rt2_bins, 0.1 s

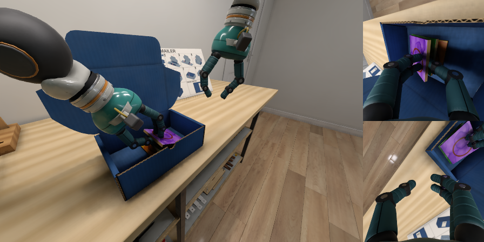R 539 -100 149, 0 17 -98, 0 98 17, 30, tips 0 -24 145, 12 22 147, -12 23 146. L 451 69 60, 39 -44 -81, -54 59 -59, 6, tips 0 13 147, 12 -9 145, -12 -10 146. Base. Head 0 30. Camera 198 0 247, 87 0 -50, 0 -100 0

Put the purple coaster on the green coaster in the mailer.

0 128 128 128 128 128 128 194 128 128 128 128 128 128 128 128 128 126 130 124 132 132 128 255 128 134 130 128 127 128 128 126 129 128 128 128 128 128
